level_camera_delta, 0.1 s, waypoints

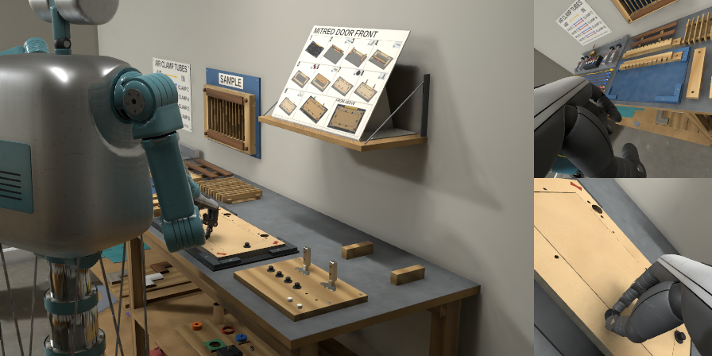R -176 634 1807, -1 100 2, 76 -1 65, 1, tips 16 35 124, 16 57 125, 6 45 62. L -617 340 2056, 0 100 0, -17 0 -99, 21, tips 16 -22 106, 17 -72 108, 7 -44 74. Base. Camera 656, 0 25 97, 100 0 0

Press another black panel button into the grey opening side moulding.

R500498499499500500499t501500500i500499500m500500500 L501500501500499500501t500501501i500500500m500500499 B500500500
